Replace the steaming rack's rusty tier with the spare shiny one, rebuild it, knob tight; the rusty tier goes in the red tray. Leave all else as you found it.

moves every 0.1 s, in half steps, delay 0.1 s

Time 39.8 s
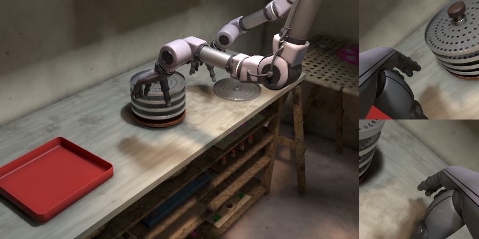C532 R520693643500600500425500566096t515488623i526605624m505606625r484606622l460602603e601595608 L475671551500600500575500434096t515512623i526395624m505394625r484394622l460398603e562618493

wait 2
R499498501501500501500
R497498505503502503500
R495496510507502505500
R489490515509502508500
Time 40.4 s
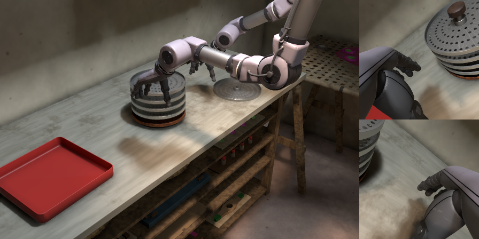C532 R520693643499600501425499566096t515488623i526605624m505606625r484606622l460602603e601595608 L475671551500600500575500434096t515512623i526395624m505394625r484394622l460398603e562618493

R489490515511502509500
R485486522512502511500
R480482523513502512500
R477478523515502516500
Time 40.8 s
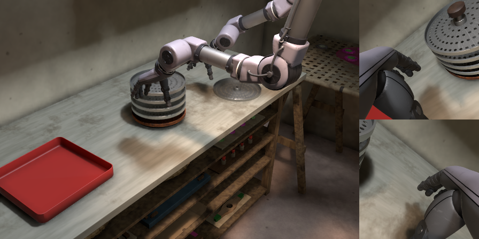C532 R517691647492599509427488567096t515488623i526605624m505606625r484606622l460602603e600594607 L475671551500600500575500434096t515512623i526395624m505394625r484394622l460398603e562618493

R476476521514500519500
R475472520513496521500
R468466518514494522500
R469466514513492523500
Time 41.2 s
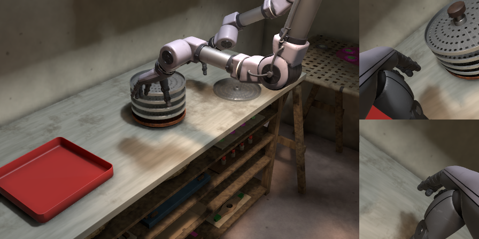C532 R511685652478596519429471564096t515488623i526605624m505606625r484606622l460602603e599594607 L475671551500600500575500434096t515512623i526395624m505394625r484394622l460398603e562618493

R467462508510488523500
R469464504506484522500e493498495
R469466498503482521500e489494494
R468466494500478518500e492498494
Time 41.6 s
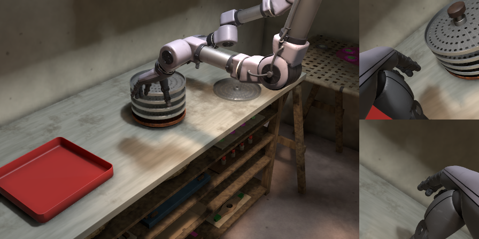C532 R503677654460589522430454555096t515488623i526605624m505606625r484606622l460602603e599594606 L475671551500600500575500434096t515512623i526395624m505394625r484394622l460398603e562618493

R476470492498478513500e495498494
R479472489494478508500e495496494
R485476486491476502500e495498494
R491480487490478498500
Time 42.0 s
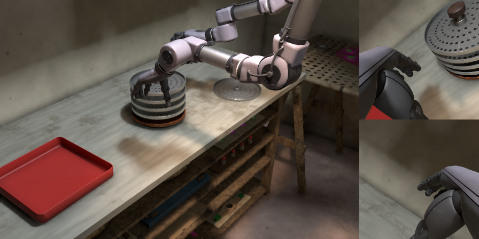C532 R497670652447584512427448544096t515488623i526605624m505606625r484606622l460602603e597593604 L475671551500600500575500434096t515512623i526395624m505394625r484394622l460398603e562618493

R498486491489482491500
R503490495490484485500
R508490500490488482500
R514492504489494478500
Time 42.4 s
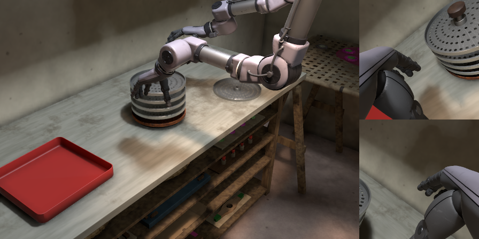C532 R496666649452588498418456536096t515488623i526605624m505606625r484606622l460602603e596593603 L475671551500600500575500434096t515512623i526395624m505394625r484394622l460398603e562618493

R518494508492500475500
R520492514493504474500
R523492520493508474500
R523488525496514474500
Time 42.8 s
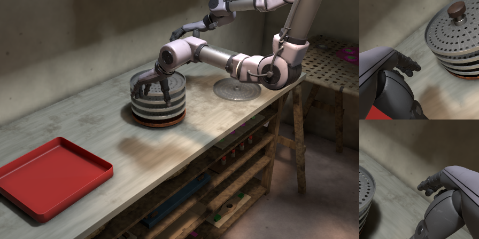C532 R501665650469595490411474537096t515488623i526605624m505606625r484606622l460602603e595592602 L475671551500600500575500434096t515512623i526395624m505394625r484394622l460398603e562618493

R524486527500516476500
R524484527501518477500
R525482528503520479500
R521480527504520483500
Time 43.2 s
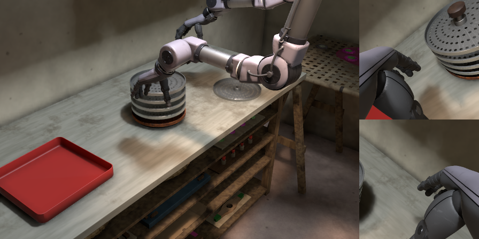C532 R506662656485599492413491548096t515488623i526605624m505606625r484606622l460602603e594592601 L475671551500600500575500434096t515512623i526395624m505394625r484394622l460398603e562618493

R518482524506518486500
R517482522505516488500
R514484519505514490500
R510486518505512493500
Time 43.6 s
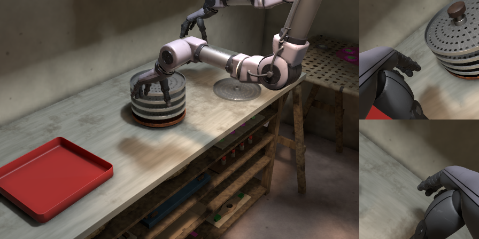C532 R511658662496600496420499560096t515488623i526605624m505606625r484606622l460602603e594592600 L475671551500600500575500434096t515512623i526395624m505394625r484394622l460398603e562618493

R506492510503510495500
R505494506503506497500
R503496503501502499500
hold
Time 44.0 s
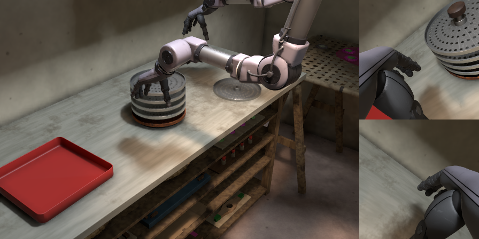C532 R513656665499600500424500566096t515488623i526605624m505606625r484606622l460602603e593592600 L475671551500600500575500434096t515512623i526395624m505394625r484394622l460398603e562618493

hold
hold
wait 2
Rr501492501l500499501
Rr503462496l504480506
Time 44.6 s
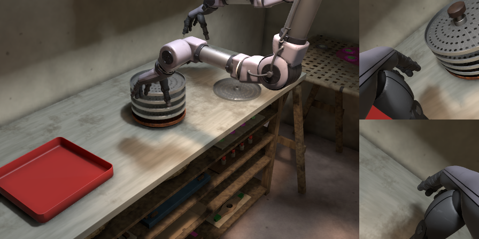C532 R513656665500600500425500566096t515488623i526605624m505606625r484606622l460602603e593591600 L475671551500600500575500434096t515512623i526395624m505394625r484394622l460398603e562618493

Rr505437470l511449498
Rr504446450l512438471
Rr502472454l508458452
Rr500494475l502485462
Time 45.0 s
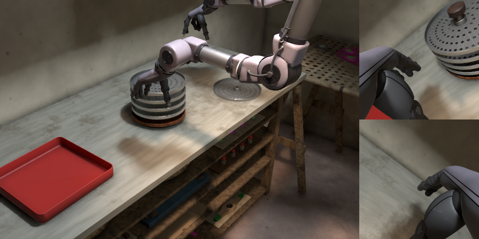C532 R513656665500600500425500566096t515488623i526605624m505606625r489545595l471552601e593591600 L475671551500600500575500434096t515512623i526395624m505394625r484394622l460398603e562618493

Rr500498492l500499483
Rr500500495l500500495
Rr500501496l500501496
Lr501508501l500501501
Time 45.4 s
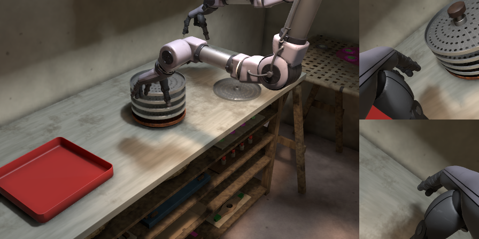C532 R513656665500600500425500566096t515488623i526605624m505606625r489538569l473536562e593591600 L475671551500600500575500434096t515512623i526395624m505394625r484394622l460398603e562618493

Lr503538496l504520506
Lr505563470l511551497
Lr504554450l512562470
Lr502528453l508541452
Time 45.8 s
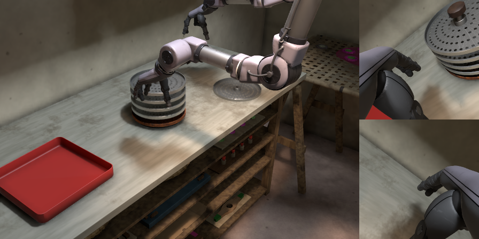C532 R513656665500600500425500566096t515488623i526605624m505606625r489540566l473538559e593591600 L475671551500600500575500434096t515512623i526395624m505394625r487433616l465421609e562618493

Lr500505472l502515462
Lr500500491
Lr500500496l500500495
Lr500500498l500499497
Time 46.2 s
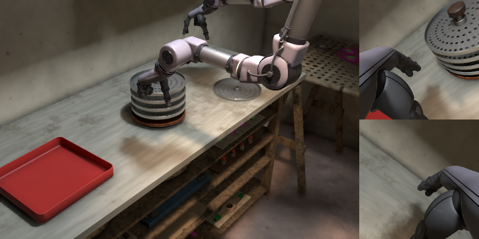C532 R513656665500600500425500566096t515488623i526605624m505606625r489540566l473538559e593591600 L475671551500600500575500434096t515512623i526395624m505394625r489460568l473463563e562618493

hold
hold
Re502514496 L500498500e499510499
Le500516497
Re500520494 Le500518497
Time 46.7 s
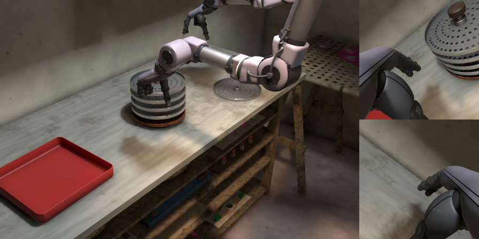C532 R513656665500600500425500566096t515488623i526605624m505606625r489540566l473538559e593592600 L475671551500600500575500434096t515512623i526395624m505394625r489460566l473462560e562619493

Re500520494 Le499518499
R500498500e500524494 Le499520499
Re499524496 Le499522499
Re499526496 Le497526497
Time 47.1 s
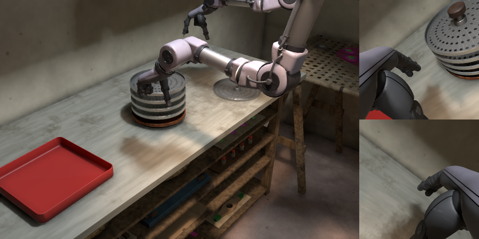C532 R513655665500600500425500566096t515488623i526605624m505606625r489540566l473538559e594597599 L475671551500600500575500434096t515512623i526395624m505394625r489460566l473462560e562623492

Re499530496 Le496528498
Re499530496 Le496530498
Re497532497 Le494532500
Re496534496 Le494534500
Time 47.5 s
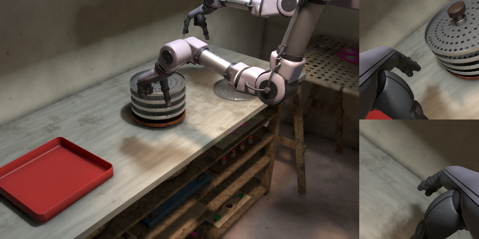C532 R513655665500600500425500566096t515488623i526605624m505606625r489540566l473538559e593604598 L475671551500600500575500434096t515512623i526395624m505394625r489460566l473462560e561629492

Re496536496 Le493536501
Re495534497 Le492536500
Re493534498 Le490536501
R500498500e493534498 Le489538502
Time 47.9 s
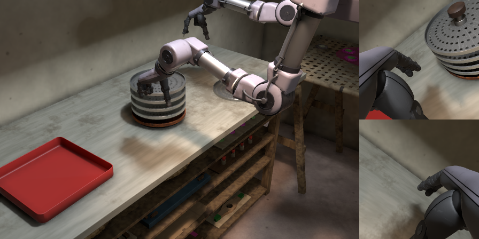C532 R513655665500600500425500566096t515488623i526605624m505606625r489540566l473538559e593611597 L475671551500600500575500434096t515512623i526395624m505394625r489460566l473462560e560637491

Re494534500 Le489538502
Re493532501 Le489538502
Re493532501 Le487536503
Re493530501 Le486536505
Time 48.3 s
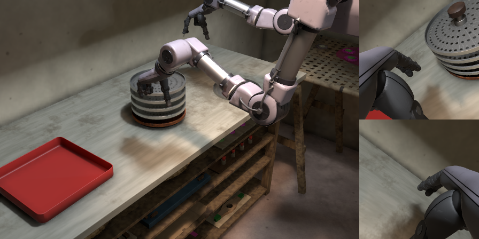C532 R513655665500600500425500566096t515488623i526605624m505606625r489540566l473538559e591619597 L475671551500600500575500434096t515512623i526395624m505394625r489460566l473462560e558646492

Re491532502 Le486536505
Re491530502 Le484536506
Re491528502 Le484536506
Re491528502 Le483534507
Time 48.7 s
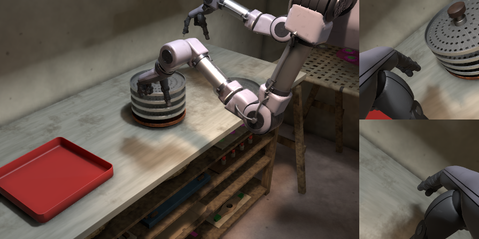C532 R513655665500600500425500566096t515488623i526605624m505606625r489540566l473538559e590626597 L475671551500600500575500434096t515512623i526395624m505394625r489460566l473462560e555654493

Re490528504 Le483534507
Re490526504 Le483534507
Re490526504 Le481534509
Re490526504 Le480532510
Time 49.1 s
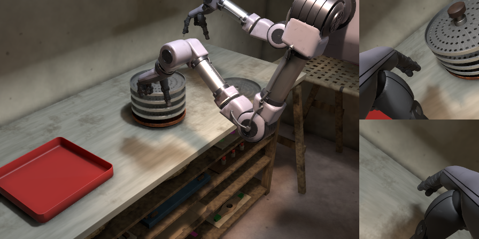C532 R513655665500600500425500566096t515488623i526605624m505606625r489540566l473538559e588632598 L475671551500600500575500434096t515512623i526395624m505394625r489460566l473462560e551661494

R500500500e491526505 Le481532512
Re491524505 Le481532512
Re490524506 Le479532513
Re490524506 Le479530513
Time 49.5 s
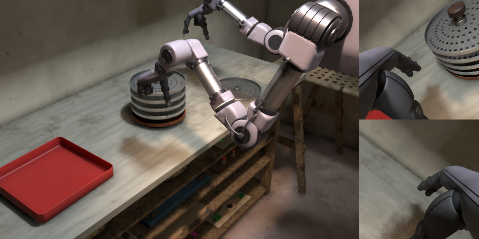C532 R513655665500600500425500566096t515488623i526605624m505606625r489540566l473538559e586638599 L475671551500600500575500434096t515512623i526395624m505394625r489460566l473462560e547669496

Re490522506 Le479530513
Re490522506 Le478528514
Re490522506 Le478528514
R500502500e490522506 Le478528514
